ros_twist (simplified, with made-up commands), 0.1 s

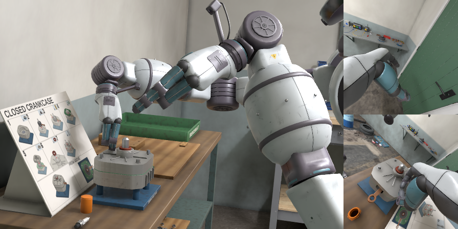R 789 31 982, 0 1 -100, -32 95 0, 0, tips 24 44 133, 27 73 136, 9 54 93. L 532 590 1232, 79 5 -61, 9 -100 4, 68, tips 21 2 153, 21 -118 155, 9 -54 93. Base. Camera 272 1553 1380, 21 -96 -17, -97 -23 7

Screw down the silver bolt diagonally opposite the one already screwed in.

right_twist: {linear: {x: 0.001, y: -0.006, z: -0.002}, angular: {x: -0.01, y: 0.00, z: -1.60}}
right_gripper: {position: 0.000}
right_thumb: {thumb_x: 0.000, thumb_y: 0.000, thumb_z: 0.000}
right_index: {index_x: 0.001, index_y: -0.014, index_z: -0.009}
right_middle: {middle_x: 0.000, middle_y: 0.000, middle_z: 0.000}
left_twist: {linear: {x: 0.000, y: 0.000, z: 0.000}, angular: {x: 0.00, y: 0.00, z: 0.00}}
left_gripper: {position: 0.068}
left_thumb: {thumb_x: 0.000, thumb_y: 0.000, thumb_z: 0.000}
left_index: {index_x: 0.000, index_y: 0.000, index_z: 0.000}
left_middle: {middle_x: 0.000, middle_y: 0.000, middle_z: 0.000}
cmd_vel: {linear: {x: 0.000, y: 0.000}, angular: {z: 0.00}}
